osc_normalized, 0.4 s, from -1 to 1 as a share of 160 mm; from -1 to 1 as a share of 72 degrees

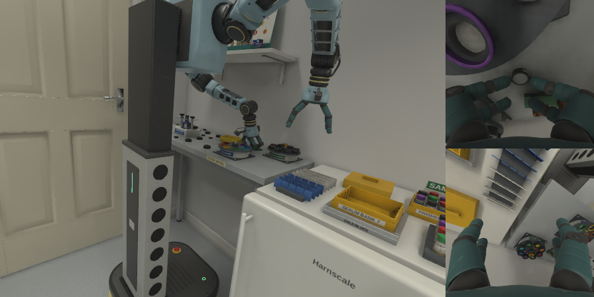R 276 -416 1051, 14 9 -99, -51 86 1, 112, tips 19 -66 131, 19 66 131, -19 66 131, -19 -66 131. L 421 -85 855, 24 -9 -97, 34 94 0, 24, tips 19 20 109, 19 -20 109, -19 -20 109, -19 20 109. Base. Camera -471 -755 1130, 69 68 -25, 72 -68 11

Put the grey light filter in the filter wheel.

[0.000, 0.000, 0.000, 0.000, 0.000, 0.000, -1.00, 0.000, 0.000, 0.000, 0.000, 0.000, 0.000, 0.000, 0.000, 0.000, 0.000, 0.000, 0.000, 0.000, 0.000, 0.000, 0.000, 0.000, 0.000, 0.81, 0.000, -0.042, 0.001, 0.000, 0.032, 0.000, 0.000, 0.044, 0.000, 0.000, -0.040, 0.000, 0.000, 0.000, 0.000]
